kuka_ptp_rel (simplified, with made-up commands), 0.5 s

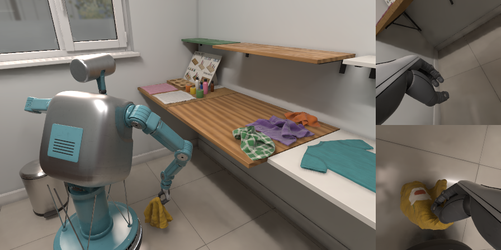R joints 58 39 -105 77 54 -32 131, 337 -197 232, -27 70 -66, 12 -65 -75, 0, tips 24 53 118, 23 59 124, 5 37 98. L joints 58 85 -65 143 26 -46 60, 468 262 575, 1 -5 -100, -94 33 -3, 23, tips 15 -28 124, 21 -67 126, 4 -66 125. Torso joints 5. Base. Camera -710 -841 1328, 85 34 -41, 36 -93 -2

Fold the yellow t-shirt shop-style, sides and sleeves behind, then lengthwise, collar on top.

R: PTP_REL {A1 0.02, A2 -0.03, A3 -0.01, A4 -0.02, A5 0.03, A6 -0.05, A7 0.00}
L: PTP_REL {A1 -0.01, A2 0.00, A3 -0.02, A4 -0.12, A5 0.05, A6 0.13, A7 -0.06}
L: GRIP(23.2)
SET_base({forward -11.3, left 11.2, turn_left -17.19})
